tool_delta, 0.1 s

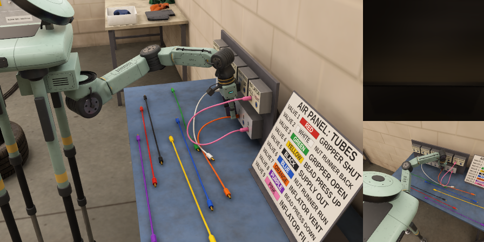R 181 725 1347, 18 98 3, 18 0 -98, 14. Base. Camera 800, -2 49 87, 100 4 0

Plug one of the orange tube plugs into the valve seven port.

R509500502500502500487 B500500500
